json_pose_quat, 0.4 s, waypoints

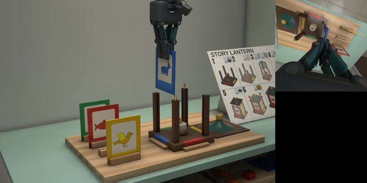R 674 33 306, 4 -1 -100, 37 93 1, 2. Camera 73 886 430, 62 -75 -22, -77 -63 -3
{"arm": {"position": [0.674, 0.033, 0.306], "rotation": [0.020, 0.188, 0.982, -0.001], "gripper": 0.002}}

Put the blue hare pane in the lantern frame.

{"arm": {"position": [0.673, 0.032, 0.300], "rotation": [0.020, 0.194, 0.981, -0.003], "gripper": 0.000}}
